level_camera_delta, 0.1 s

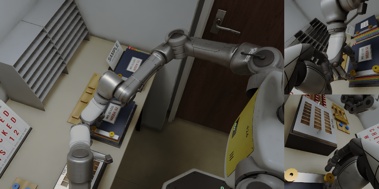R -119 1062 558, 0 100 2, -72 2 -70, 22, tips 15 32 134, 27 69 136, 6 70 134, -12 47 60. L -135 968 459, -5 96 26, 20 27 -94, 0, tips 25 -69 94, 24 -58 110, 6 -43 69, -11 -41 63. Base. Camera 1128, 6 82 57, 100 -8 0

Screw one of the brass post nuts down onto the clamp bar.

R498498503498447499501t500501501i500502500m500500501r500498505 L500500500500500500500t498504509i499508465m500500500r500500500 B500500500
